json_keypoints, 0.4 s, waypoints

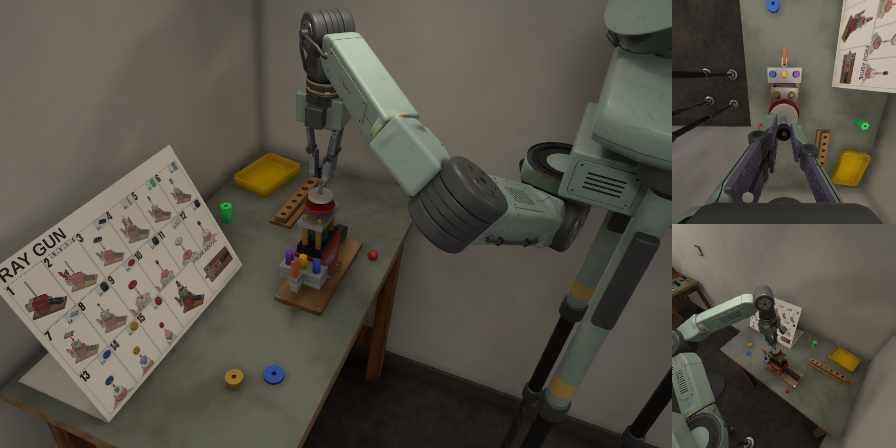R 625 115 1056, 0 0 -100, 100 8 0, 16. Base. Camera 244 870 1571, 33 -72 -61, -89 -45 6
{"arm": {"points": [625.0, 115.3, 1175.5, 606.4, 113.8, 1055.6, 642.7, 116.8, 1055.4]}, "base": [0.0, 0.0, 0.000]}

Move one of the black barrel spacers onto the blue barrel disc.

{"arm": {"points": [616.7, 153.8, 1209.4, 600.1, 152.6, 1089.4, 632.5, 155.3, 1089.3]}, "base": [0.1, 0.0, 0.000]}
